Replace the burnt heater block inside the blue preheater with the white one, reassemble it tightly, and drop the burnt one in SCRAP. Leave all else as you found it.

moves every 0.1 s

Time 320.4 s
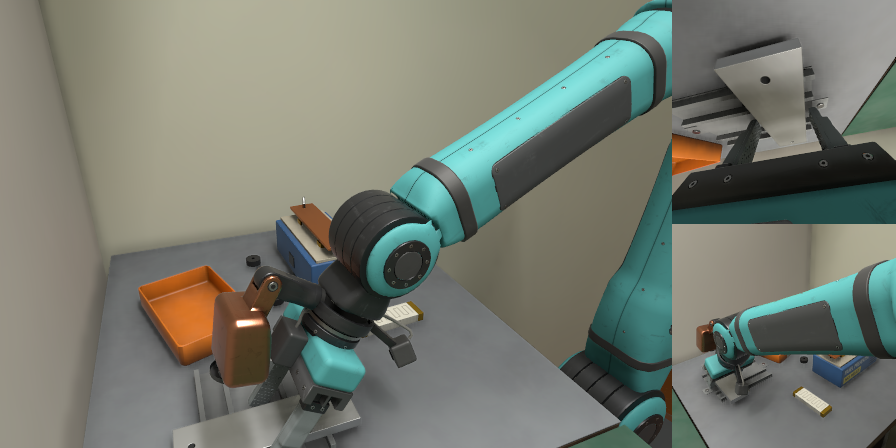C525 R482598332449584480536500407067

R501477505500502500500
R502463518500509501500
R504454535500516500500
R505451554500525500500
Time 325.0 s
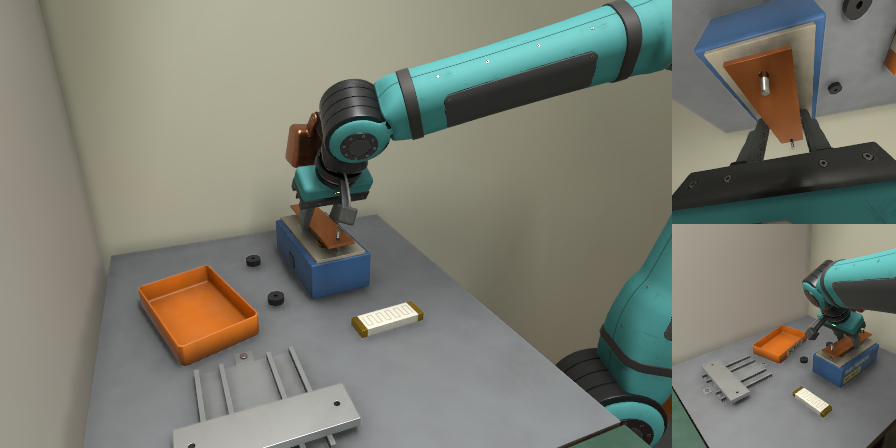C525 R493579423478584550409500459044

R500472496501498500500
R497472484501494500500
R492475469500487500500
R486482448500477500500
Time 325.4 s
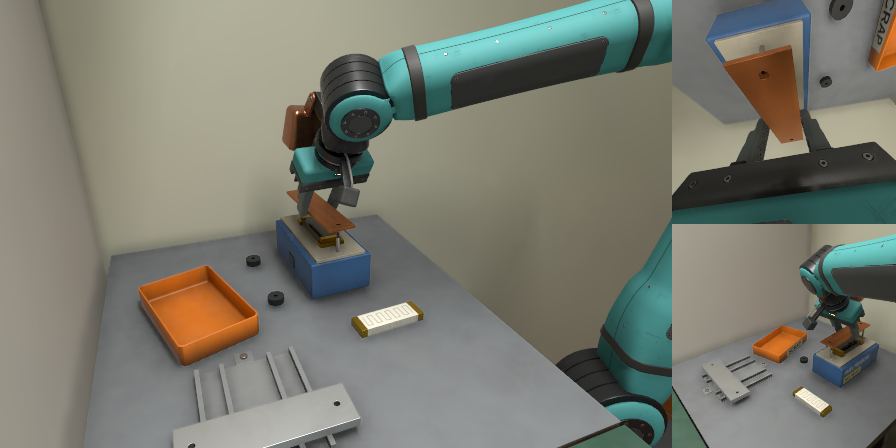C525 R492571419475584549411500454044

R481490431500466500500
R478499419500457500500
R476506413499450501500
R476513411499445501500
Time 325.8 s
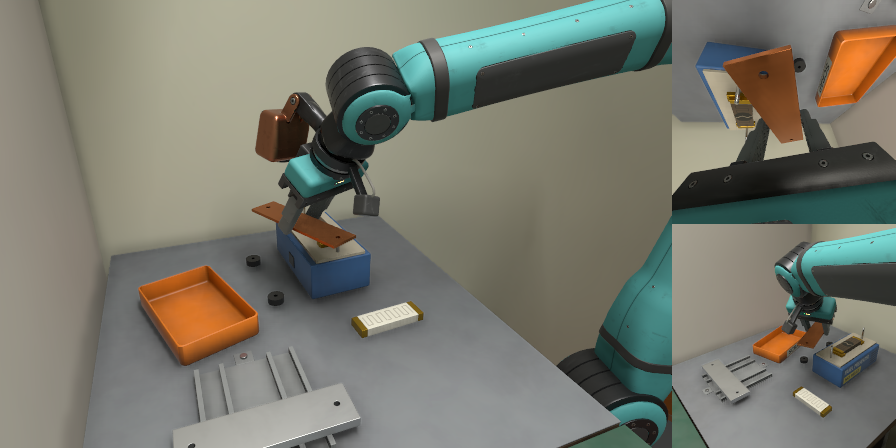C525 R486569400461584539431501428044

R477519410499442501500
R480526412499443501500
R482533416499445501500
R484541424499451501500
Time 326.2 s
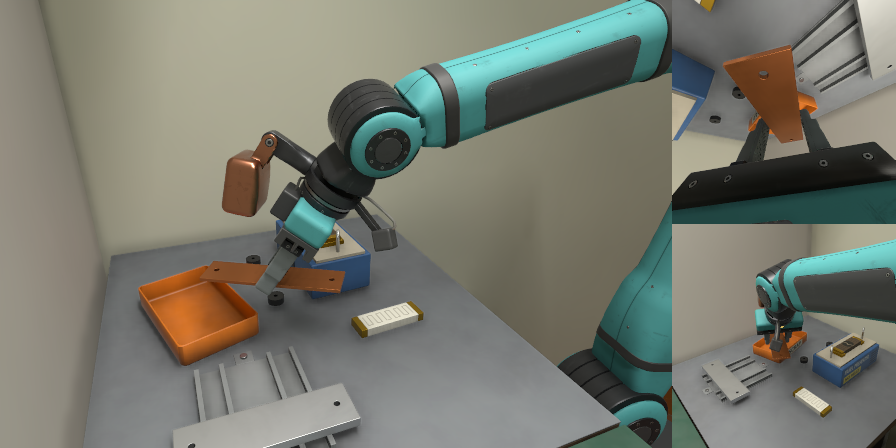C525 R478577369446584505492501400044

R487547435499457501500
R491548454499468501500
R495543472499478500500
R499534487499488500500
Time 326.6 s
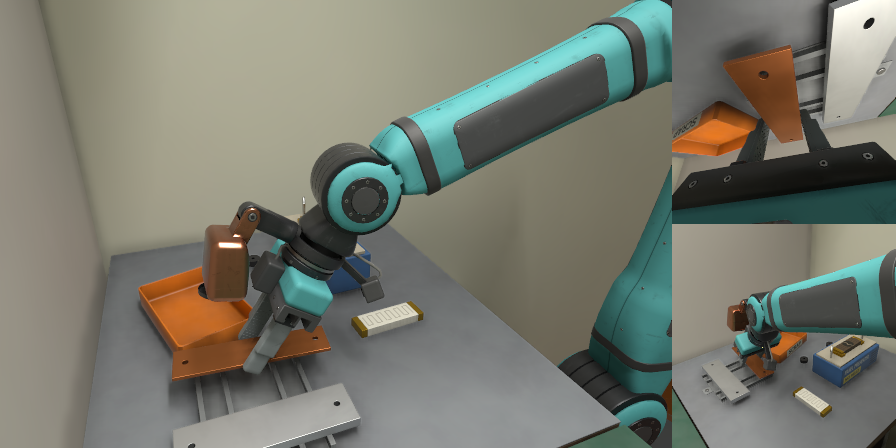C525 R474592352448584484531501405044

R501524495
R501514499
R501506500
hold
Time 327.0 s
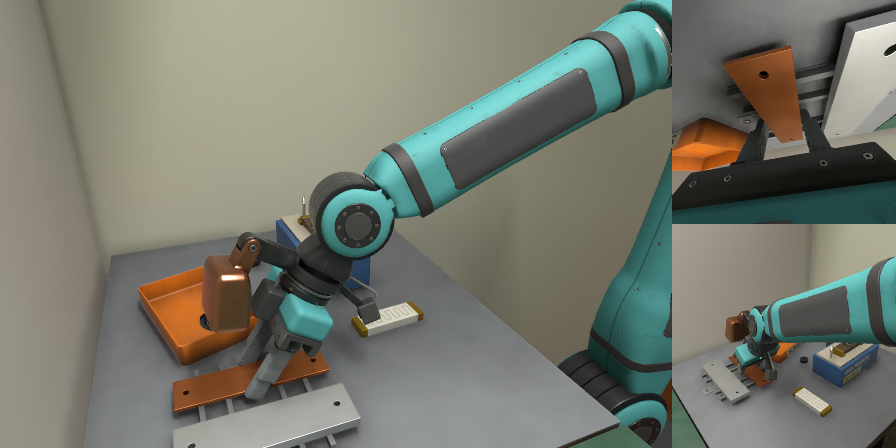C525 R474598351449584480536500407044

hold
R501498500
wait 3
R501499500500500500514
hold
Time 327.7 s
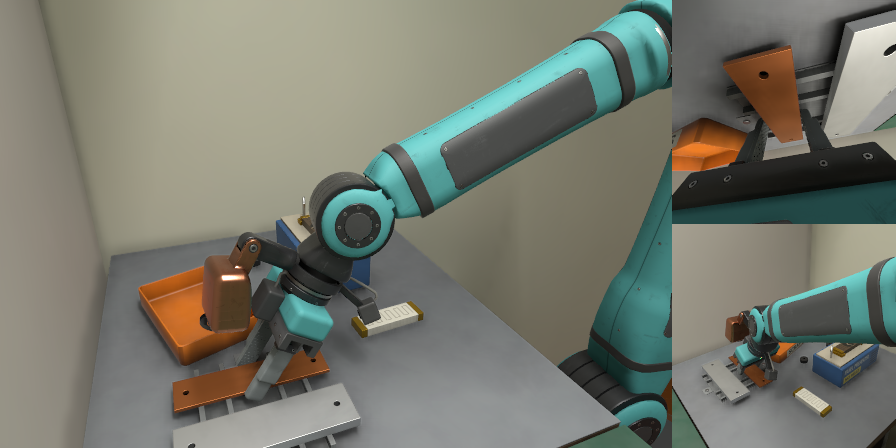C525 R474598351449584480536500407057

hold
hold
hold
R501491501
R501482502500501500500
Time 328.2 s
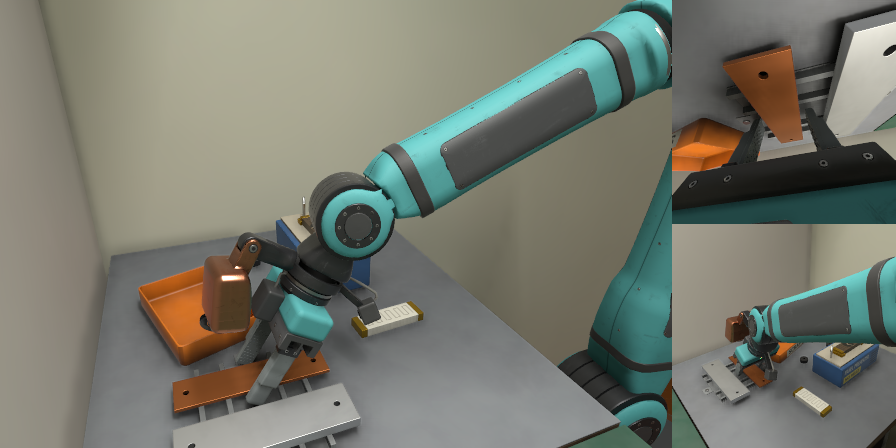C525 R474598351449584480536500407058

R503468511500507500500
R506457525500516500500
R510453543500527500500
R513454559500537500500
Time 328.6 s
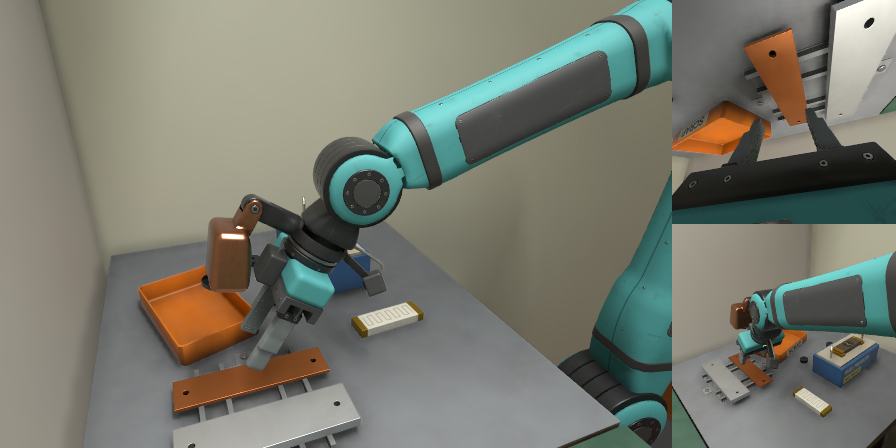C525 R475587357447584487523500403058

R516460571500545500500
R519466578501551500500
R521472582501555500500
R522476584501556501500
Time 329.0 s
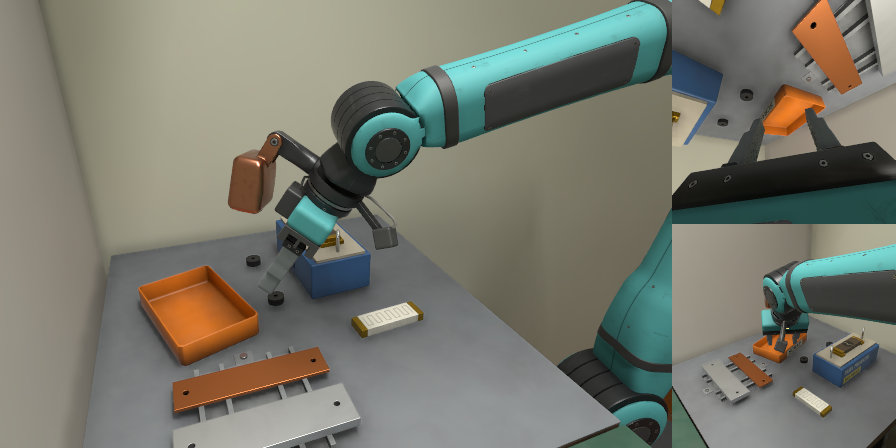C525 R481576379448584514473499404058

R523481585502556501500
R524485584502554500500
R524491581502548500500
R523498576501541500500
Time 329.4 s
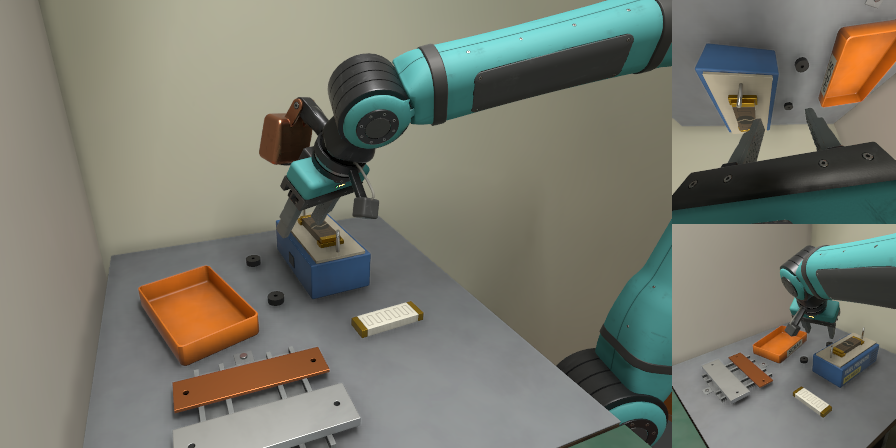C525 R488571405464584540425499434058

R520506561501531500500
R515512544501521499500
R509512526501512499500
hold
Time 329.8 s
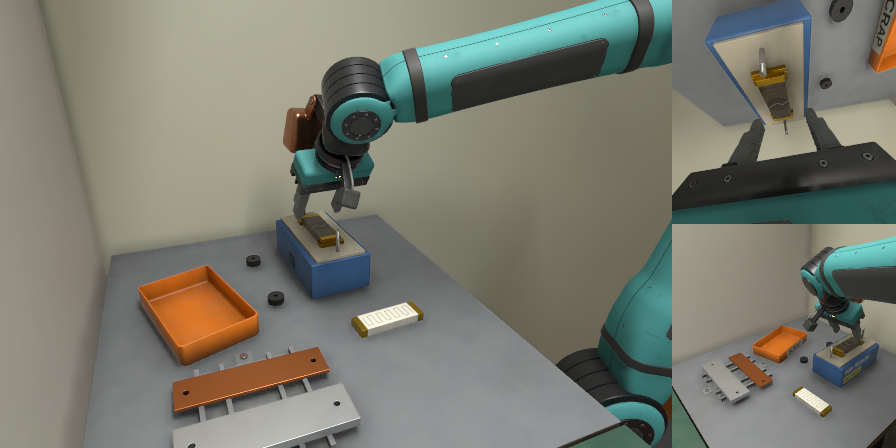C525 R493573421476584549410499457058

hold
hold
hold
R501508500500501500495
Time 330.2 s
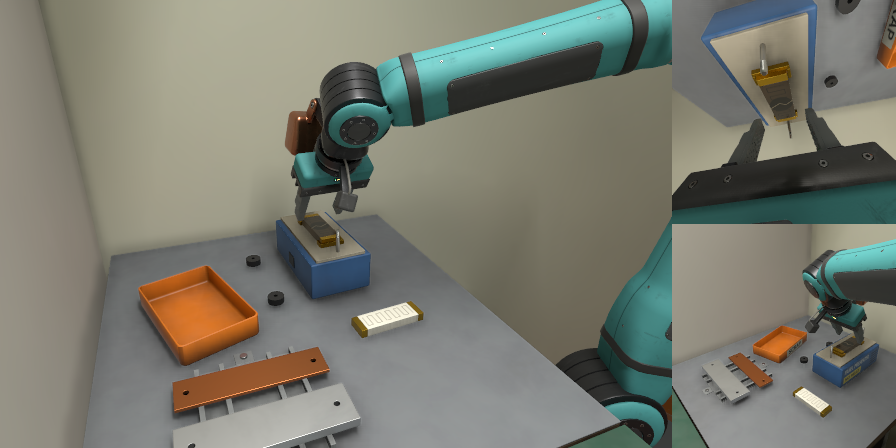C525 R493574422478584550409500459058

R501515500
R501520500
R501519500
R502513500
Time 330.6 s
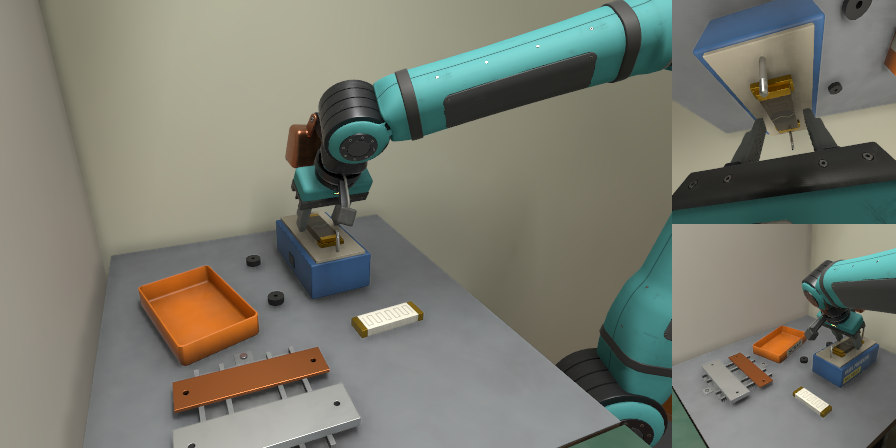C525 R493580423478584550408500460053

hold
hold
hold
hold
R500499500500500500471
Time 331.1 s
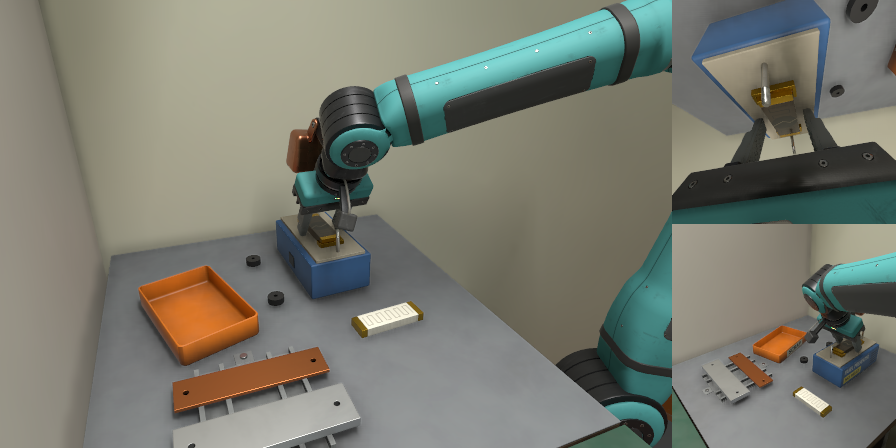C525 R493582423478584550409500460053

hold
hold
R501499500
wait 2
R501498500
R501496500
R501494500
R501491500
R501489500
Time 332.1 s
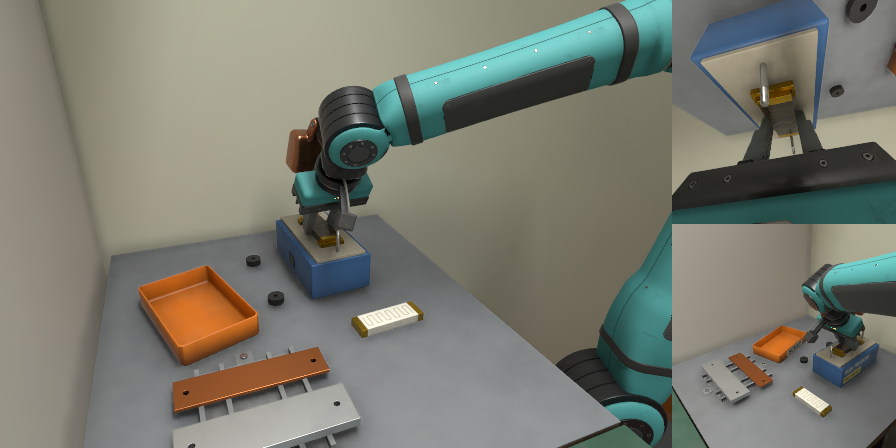C525 R493582423478584550408500460033

R501487500
R501487500
hold
hold
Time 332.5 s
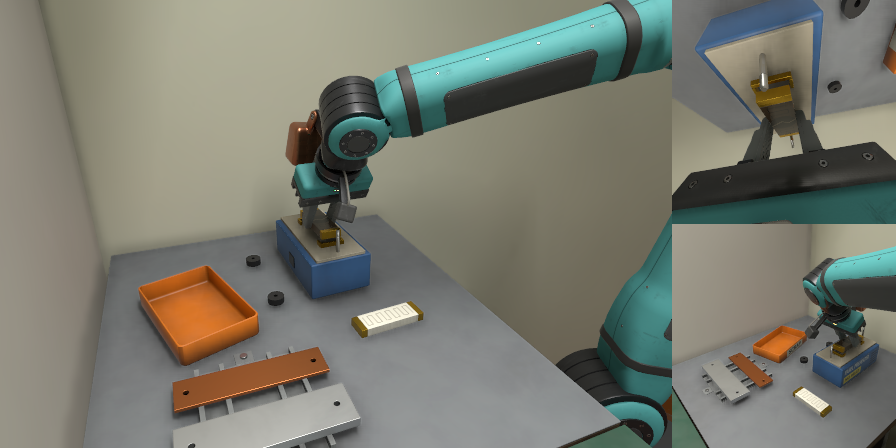C525 R493579423478584549409500460033

hold
hold
hold
R500488499500498500500
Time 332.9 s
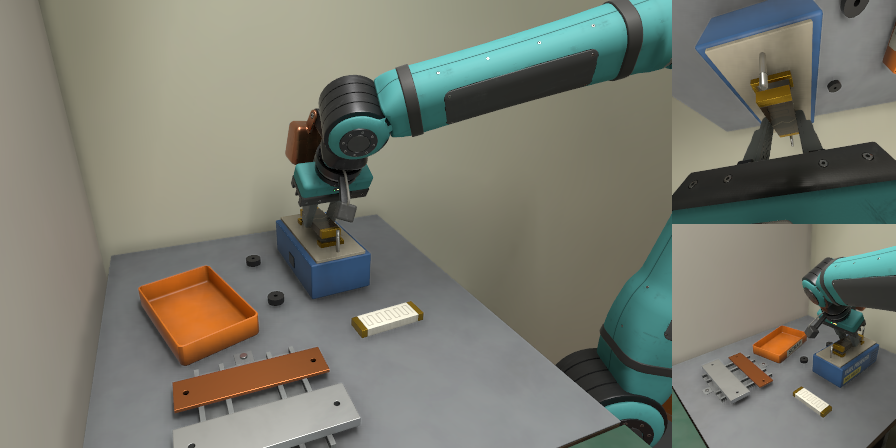C525 R493578423478584550409500460033

R497477496500496500500
R488467488500491500500
R476465478500486500500
R464473468500481500500
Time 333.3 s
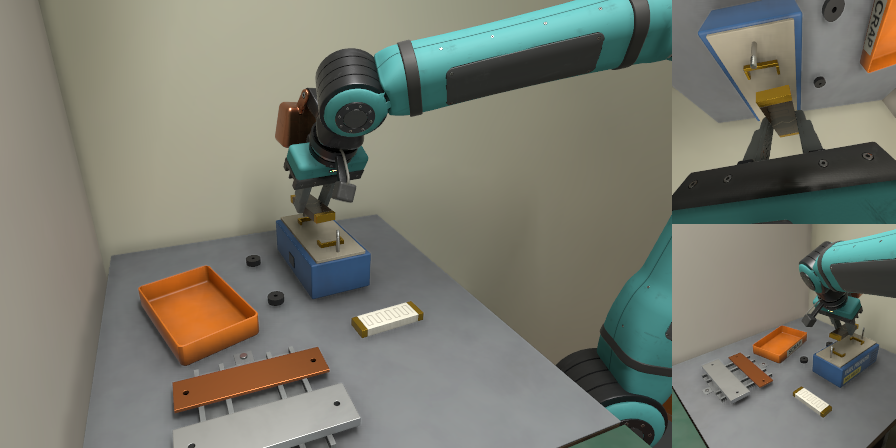C525 R489569419473584547413500451033

R456485462500478500500
R454497460500476501500
R455506459500475501500
R457512460500475501500
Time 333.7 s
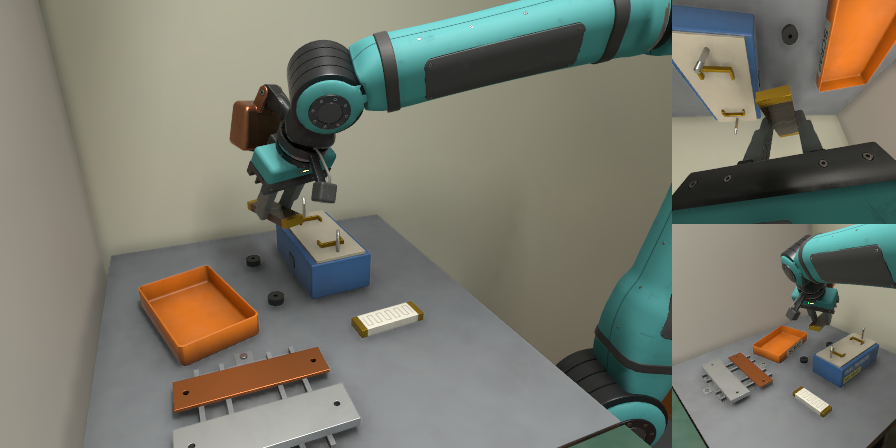C525 R476568408464584541426501433033

R458516461500475501500
R458521461499475501500
R457525461499475501500
R457530461499476501500
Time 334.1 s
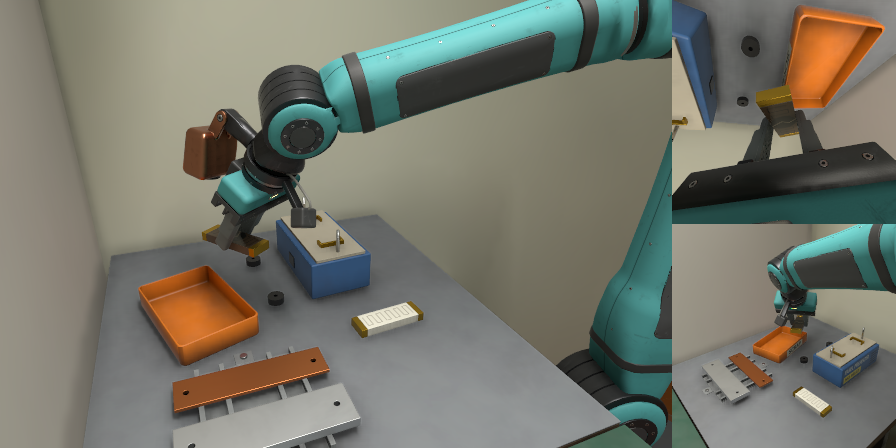C525 R462574396454584530446501416033

R459533462500478501500
R467533468500482500500
R476530476500487500500
R487521487
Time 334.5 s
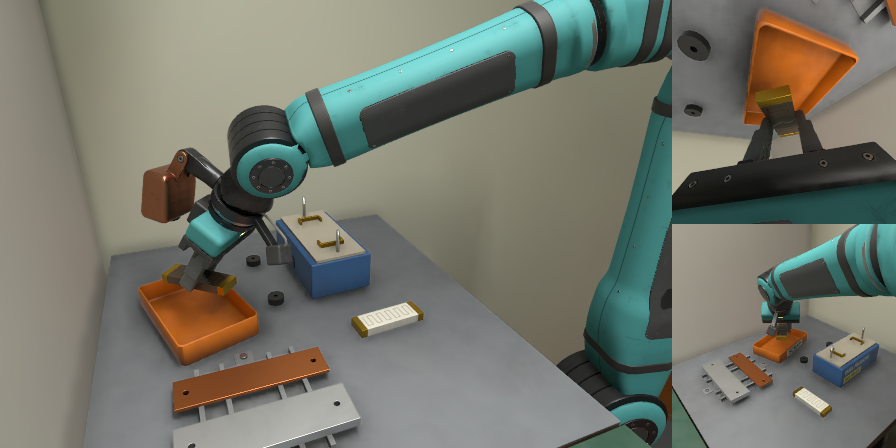C525 R450585385449584519466501406033

R494511494499496501500
hold
hold
R501499500500500500500
hold
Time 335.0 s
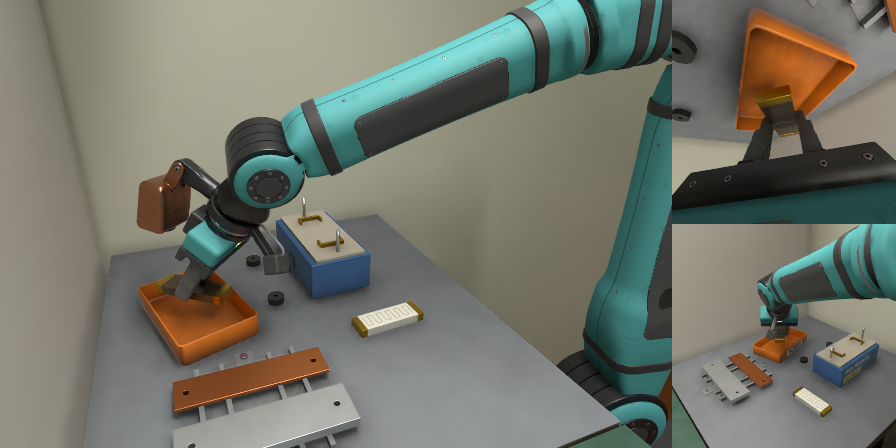C525 R449587384448584517468500405033

R501500501
R501507501
R501515501
R501523500
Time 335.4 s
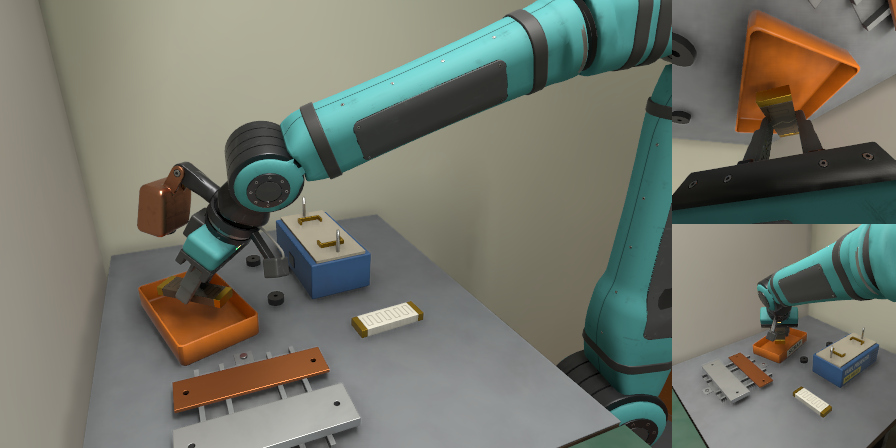C525 R449588384448584518468500405033

R501526500
R501524500
R501519500
R501511500
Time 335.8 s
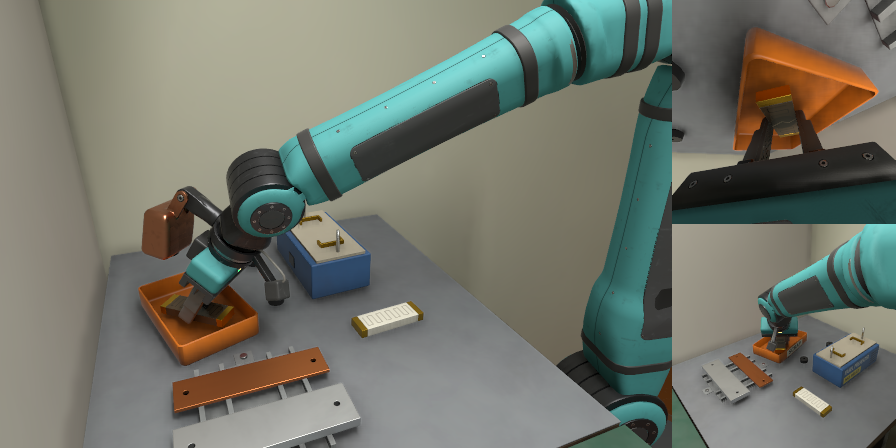C525 R449596384448584518468500405033

hold
hold
hold
R501499500
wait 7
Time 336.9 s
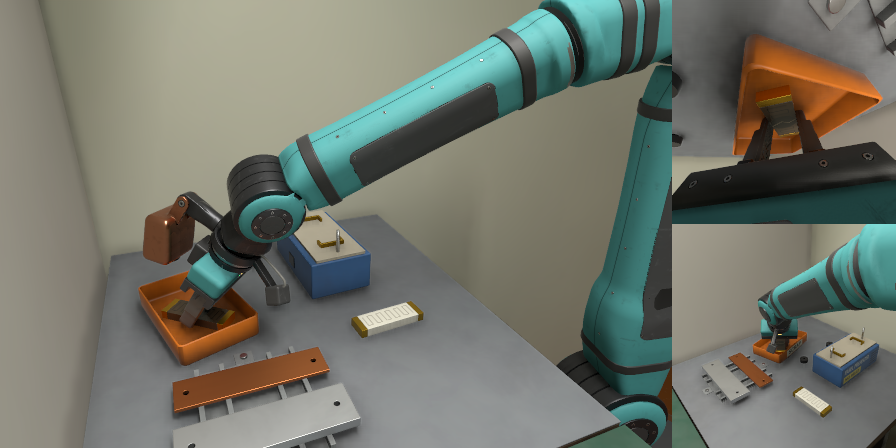C525 R449598384448584517468500405033

R501499500500500500521
hold
hold
hold
R501496501
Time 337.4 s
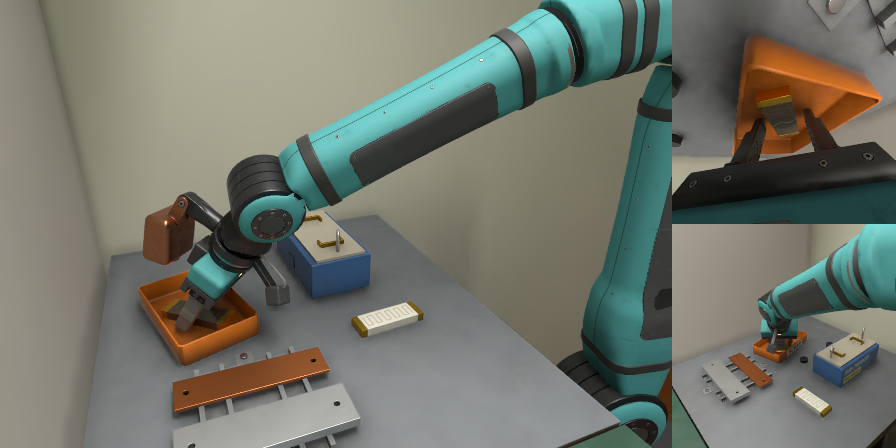C525 R449598384448584517468500405054

R501487501
R503476501500499500500
R511461500500495500500
R523452499500491500500
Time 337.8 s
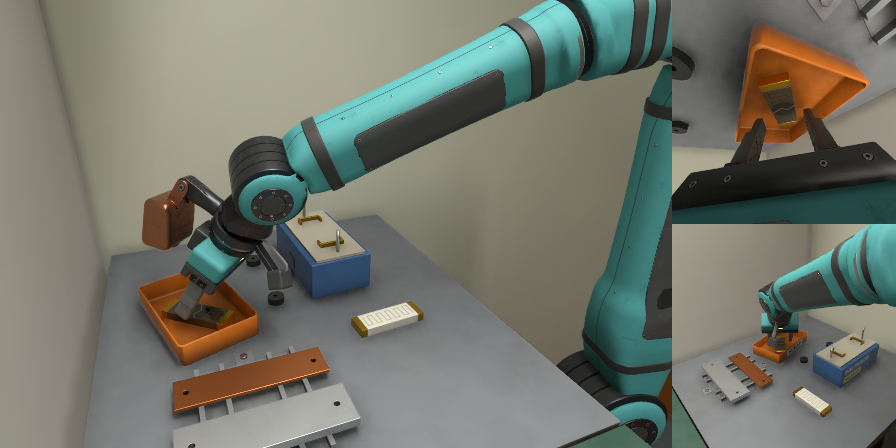C525 R450593384448584517469500405054

R538452499500487500500
R552459499500485500500
R562470499500482499500
R568480498500480499500
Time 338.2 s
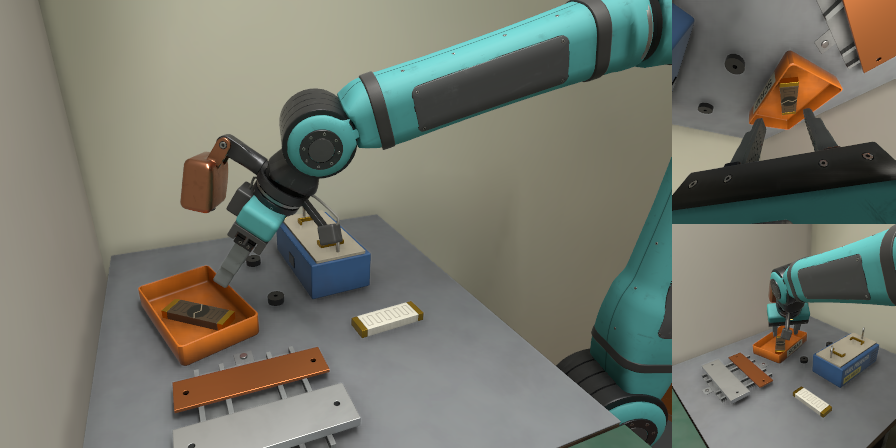C525 R466579383447584508487501401054

R570488497500478499500
R571494498499477499500
R572500498500477498500
R572505498500477498500
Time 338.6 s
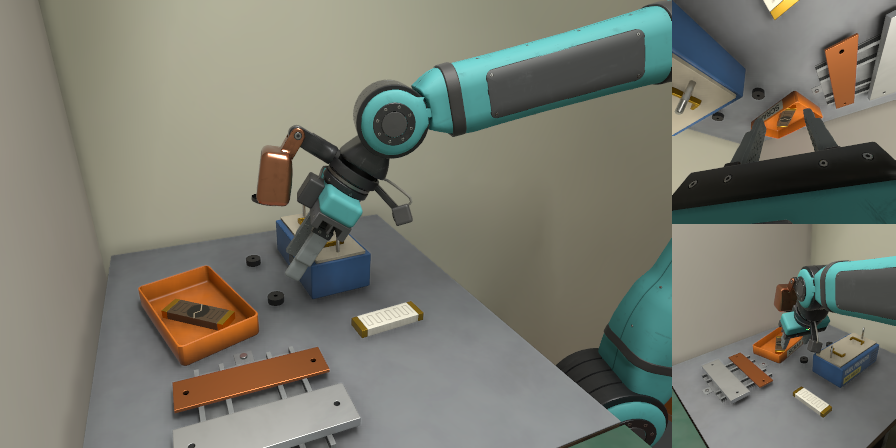C525 R488577383447585494511500401054

R572511497500478499500
R570517498500479499500
R566524498500481499500
R558530499500484499500
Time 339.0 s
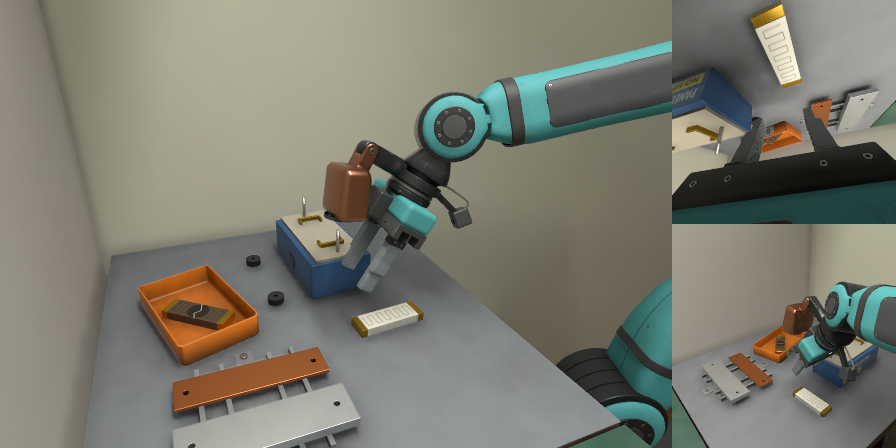C525 R509583382450585483533500406054

R544533498500488499500
R528531499500492499500
R514522499500495499500
hold
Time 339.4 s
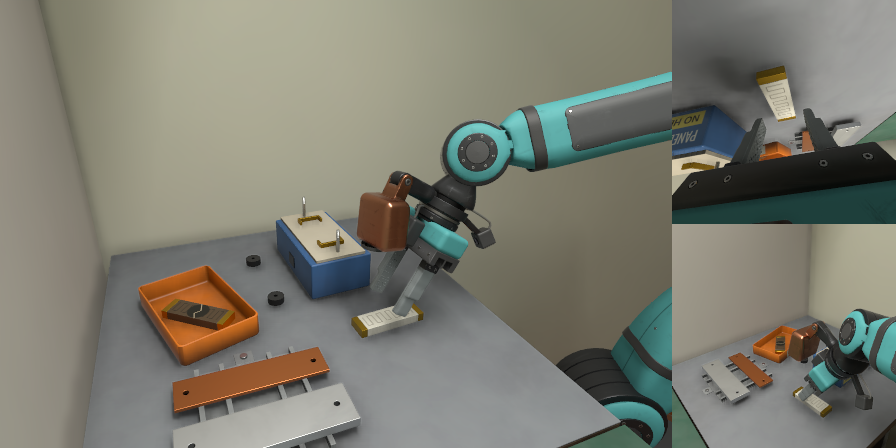C525 R519592381453585478541500409054

hold
hold
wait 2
R500500500
R499507500
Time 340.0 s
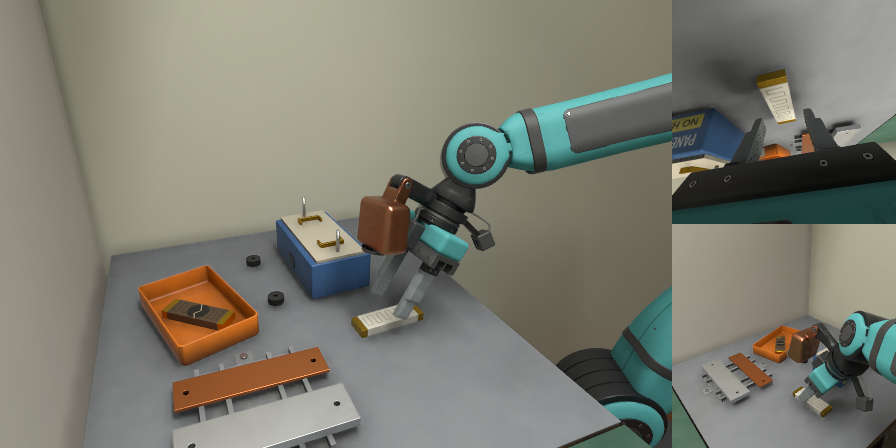C525 R519593382453586478542500409054

R498514500
R498519500
R499519500
R500513500
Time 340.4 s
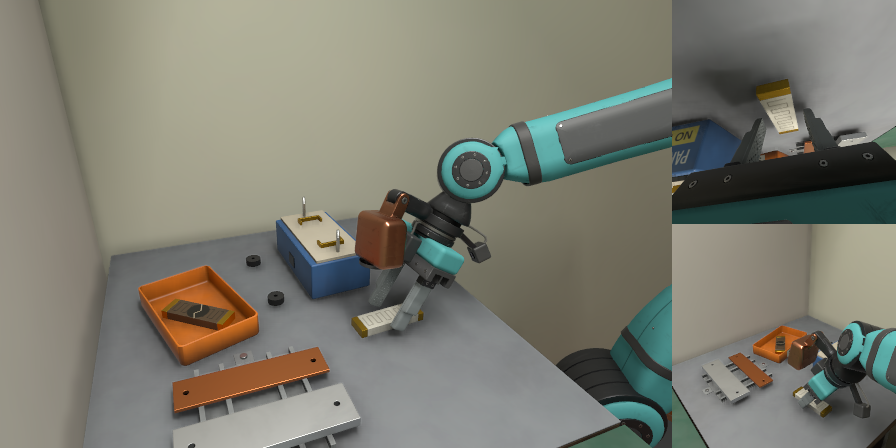C525 R518598382453586478542500409054

hold
hold
hold
hold
R500499500500500500470
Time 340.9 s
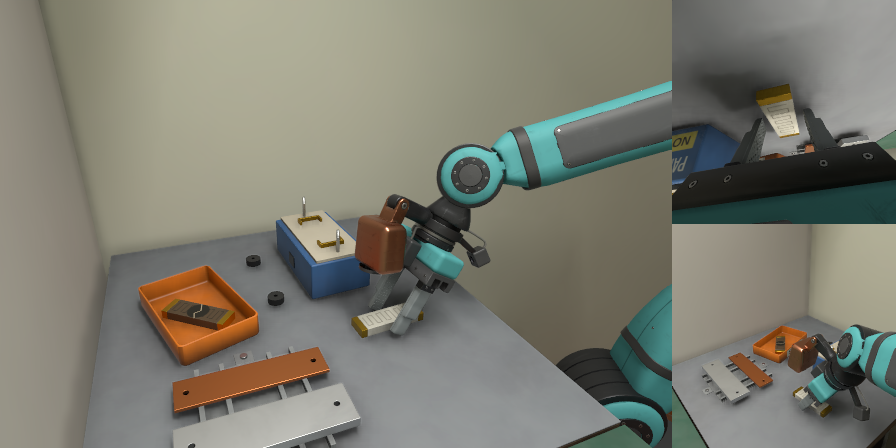C525 R518599382453586478542500409054

hold
hold
hold
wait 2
R500488501500503500500
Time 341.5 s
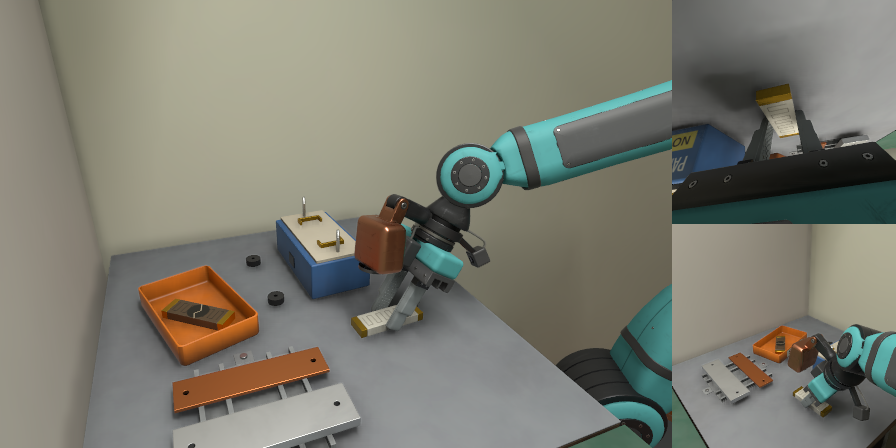C525 R518599382453586478542500409032

R499474503500506500500
R494453509500515500500
R489437517500524500500
R482427527500535500500
